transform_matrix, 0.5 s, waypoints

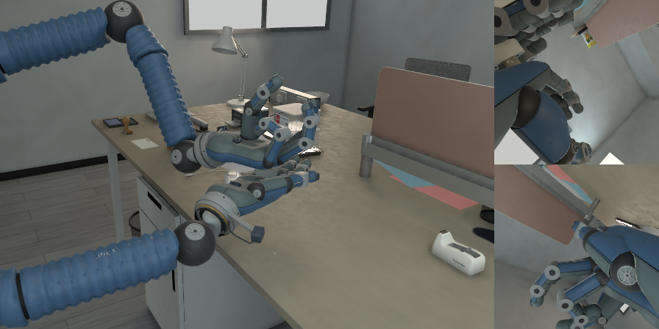R 837 339 350, 18 52 84, 26 79 -55, 46, tips 92 165 119, 46 229 155, 8 245 162, -30 231 155. L 854 343 416, 45 -14 88, -84 27 47, 64, tips 26 -30 198, 42 -119 200, 11 -120 199, -18 -64 106. Camera 968 -557 625, -21 91 -37, 97 23 2
right matrix: 0.949 0.258 0.181 0.837 -0.315 0.794 0.519 0.339 -0.010 -0.550 0.835 0.350; gripper: 0.046; thumb: 0.092 0.165 0.119; index: 0.046 0.229 0.155; middle: 0.008 0.245 0.162; ring: -0.030 0.231 0.155
left matrix: 0.308 -0.836 0.453 0.854 0.951 0.275 -0.139 0.343 -0.009 0.474 0.880 0.416; gripper: 0.064; thumb: 0.026 -0.030 0.198; index: 0.042 -0.119 0.200; middle: 0.011 -0.120 0.199; ring: -0.018 -0.064 0.106

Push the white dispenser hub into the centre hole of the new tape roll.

right matrix: 0.952 0.237 0.193 0.836 -0.304 0.801 0.515 0.344 -0.033 -0.549 0.835 0.371; gripper: 0.044; thumb: 0.093 0.165 0.120; middle: 0.008 0.244 0.164; ring: -0.031 0.229 0.157
left matrix: 0.307 -0.851 0.425 0.851 0.951 0.268 -0.152 0.345 0.016 0.451 0.892 0.397; gripper: 0.063; thumb: 0.027 -0.029 0.198; index: 0.042 -0.120 0.200
